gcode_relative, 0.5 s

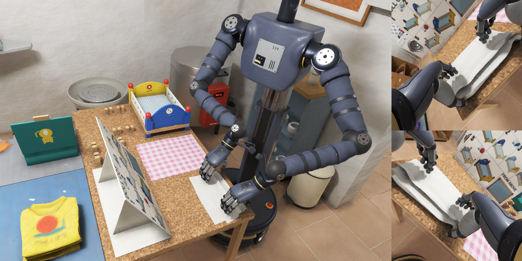R 460 72 24, 1 -1 -100, 99 -13 2, 78, tips 15 0 125, 21 92 126, 4 93 125, -13 93 122, -28 93 108. L 522 228 27, 1 -1 -100, -79 61 -1, 78, tips 15 0 125, 21 -93 126, 4 -94 125, -13 -91 122, -29 -92 108. Base. Camera 1195 518 859, -64 -51 -58, -68 73 11

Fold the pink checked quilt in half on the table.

T1 G91 G1 X-0.2 Y-0.2 Z20.1 A0.0 B0.0 C0.0 S79.8
T2 G91 G1 X0.2 Y0.4 Z19.9 A0.0 B0.0 C0.0 S80.0
